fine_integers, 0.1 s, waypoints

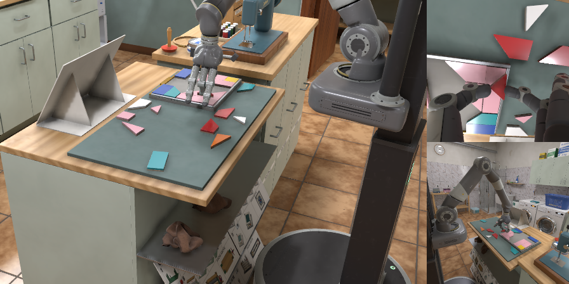R 554 55 70, -1 4 -100, -21 98 4, 24, tips 0 -25 158, 30 117 163, 0 23 160, -30 113 166. Base. Camera -215 1496 756, 40 -78 -48, -88 -48 5
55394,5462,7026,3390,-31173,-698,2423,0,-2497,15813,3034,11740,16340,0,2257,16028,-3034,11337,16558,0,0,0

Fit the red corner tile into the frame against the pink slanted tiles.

57014,-4410,5991,12600,-28566,-576,930,0,-2323,15751,3034,11829,16242,0,2118,15900,-3034,11356,16540,44,0,3
